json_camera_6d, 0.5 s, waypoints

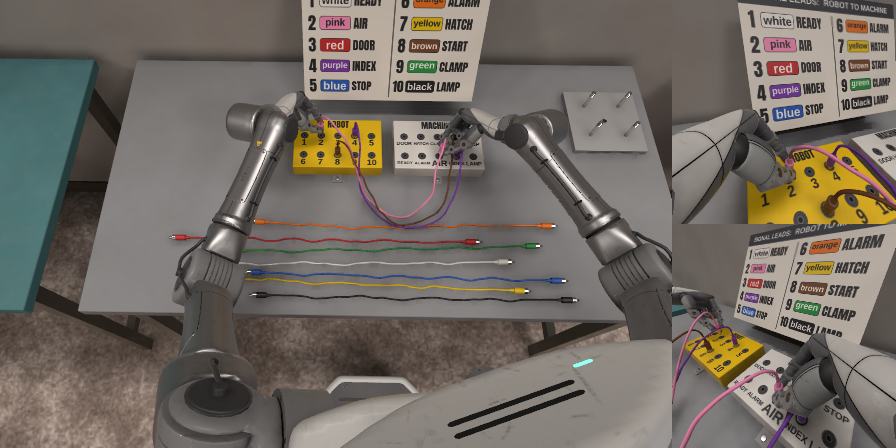R 260 -187 1120, -55 48 68, -31 -87 37, 2, tips 16 37 135, 17 62 136, 7 49 68, -11 47 60. L -43 -241 1145, 58 33 74, -2 92 -40, 1, tips 16 -38 135, 18 -62 136, 7 -49 67, -11 -47 60. Base. Camera 1040, 0 -40 -92
{"right": {"position": [0.260, -0.187, 1.120], "rotation": [-0.773, 0.003, -0.634, -0.309, -0.875, 0.372], "gripper": 0.002, "thumb": [0.016, 0.037, 0.135], "index": [0.017, 0.062, 0.136], "middle": [0.007, 0.049, 0.068], "ring": [-0.011, 0.047, 0.060]}, "left": {"position": [-0.043, -0.241, 1.145], "rotation": [0.814, -0.217, -0.539, -0.017, 0.918, -0.396], "gripper": 0.001, "thumb": [0.016, -0.038, 0.135], "index": [0.018, -0.062, 0.136], "middle": [0.007, -0.049, 0.067], "ring": [-0.011, -0.047, 0.060]}, "base": [0.000, 0.000, 0.000]}

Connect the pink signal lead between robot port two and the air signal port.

{"right": {"position": [0.259, -0.182, 1.132], "rotation": [-0.773, -0.002, -0.634, -0.309, -0.872, 0.380], "gripper": 0.000, "thumb": [0.018, 0.055, 0.129], "index": [0.020, 0.043, 0.130], "middle": [0.007, 0.048, 0.068], "ring": [-0.011, 0.046, 0.060]}, "left": {"position": [-0.044, -0.236, 1.157], "rotation": [0.814, -0.222, -0.537, -0.017, 0.915, -0.403], "gripper": 0.000, "thumb": [0.019, -0.053, 0.131], "index": [0.019, -0.046, 0.131], "middle": [0.007, -0.049, 0.068], "ring": [-0.011, -0.046, 0.060]}, "base": [0.000, 0.000, 0.000]}
